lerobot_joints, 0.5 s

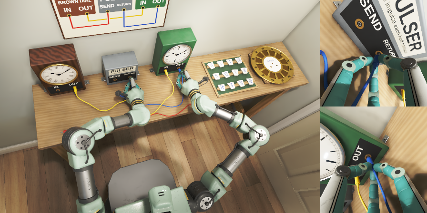R joints 127 63 -117 116 -154 60 59, 629 -341 45, 94 0 -35, -35 1 -94, 2, tips 0 -13 145, 6 5 146, -5 4 146. L joints 124 2 -114 97 -156 83 84, 644 -70 42, 94 -7 -35, 34 -2 94, 6, tips 0 19 145, 6 -4 146, -6 -3 146. Torso joints 57. Base. Camera 87 99 995, 37 -26 -89, -30 -94 14
{"right_j1.pos": 127.1, "right_j2.pos": 62.8, "right_j3.pos": -117.2, "right_j4.pos": 115.7, "right_j5.pos": -153.8, "right_j6.pos": 60.3, "right_j7.pos": 58.7, "right_grip.pos": 1, "right_thumb_x.pos": 0.0, "right_thumb_y.pos": -12.6, "right_thumb_z.pos": 145.1, "right_index_x.pos": 5.9, "right_index_y.pos": 4.7, "right_index_z.pos": 146.1, "right_middle_x.pos": -5.1, "right_middle_y.pos": 3.8, "right_middle_z.pos": 145.8, "left_j1.pos": 123.9, "left_j2.pos": 2.1, "left_j3.pos": -114.1, "left_j4.pos": 96.5, "left_j5.pos": -155.6, "left_j6.pos": 83.0, "left_j7.pos": 83.9, "left_grip.pos": 4, "left_thumb_x.pos": 0.0, "left_thumb_y.pos": 19.3, "left_thumb_z.pos": 145.1, "left_index_x.pos": 6.2, "left_index_y.pos": -4.2, "left_index_z.pos": 145.7, "left_middle_x.pos": -6.0, "left_middle_y.pos": -3.1, "left_middle_z.pos": 145.6, "t1.pos": 57.1, "forward.pos": 0.0, "left.pos": 0.0, "turn_left.pos": 0.0}

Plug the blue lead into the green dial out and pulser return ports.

{"right_j1.pos": 126.8, "right_j2.pos": 62.5, "right_j3.pos": -117.3, "right_j4.pos": 115.2, "right_j5.pos": -153.4, "right_j6.pos": 60.0, "right_j7.pos": 58.5, "right_grip.pos": 0, "right_thumb_x.pos": 0.0, "right_thumb_y.pos": -1.6, "right_thumb_z.pos": 140.1, "right_index_x.pos": -9.1, "right_index_y.pos": -5.3, "right_index_z.pos": 135.2, "right_middle_x.pos": 9.9, "right_middle_y.pos": -5.2, "right_middle_z.pos": 134.8, "left_j1.pos": 123.6, "left_j2.pos": 2.1, "left_j3.pos": -114.1, "left_j4.pos": 96.1, "left_j5.pos": -155.5, "left_j6.pos": 82.7, "left_j7.pos": 83.7, "left_grip.pos": 1, "left_thumb_x.pos": 0.0, "left_thumb_y.pos": 8.4, "left_thumb_z.pos": 141.2, "left_index_x.pos": -9.0, "left_index_y.pos": 5.8, "left_index_z.pos": 135.7, "left_middle_x.pos": 9.6, "left_middle_y.pos": 5.8, "left_middle_z.pos": 135.5, "t1.pos": 57.0, "forward.pos": 0.1, "left.pos": 0.0, "turn_left.pos": 0.0}
